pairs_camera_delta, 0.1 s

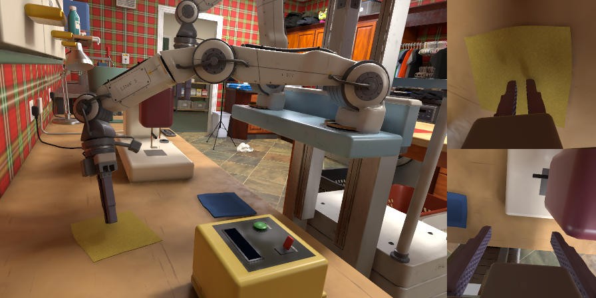R -132 -174 927, -8 97 24, -42 -26 87, 80. L -248 150 631, 20 98 -9, -62 19 76, 12. Camera 344, 8 -97 -24

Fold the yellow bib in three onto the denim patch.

R: position x=+0 y=+0 z=+0 | L: position x=+0 y=+0 z=+0 rotation rx=+0.0 ry=+0.0 rz=+0.1 grip=+14
